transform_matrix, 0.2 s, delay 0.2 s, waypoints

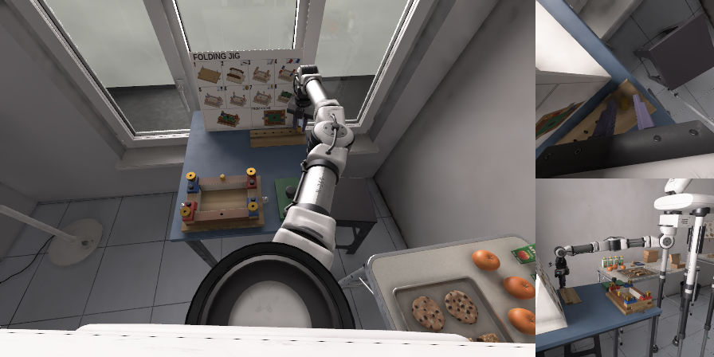R 934 -118 37, 0 0 -100, -40 -92 0, 30. Base. Head 1 55. Camera 242 2 635, 58 1 -82, 2 -100 0
matrix: 0.917 -0.399 -0.004 0.934 -0.399 -0.917 -0.001 -0.118 -0.003 0.003 -1.000 0.037; gripper: 0.030
base: 0.000 0.000 0.000
head: 0.022 0.958

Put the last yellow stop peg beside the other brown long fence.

matrix: 0.917 -0.399 -0.003 0.934 -0.399 -0.917 -0.001 -0.118 -0.002 0.002 -1.000 0.037
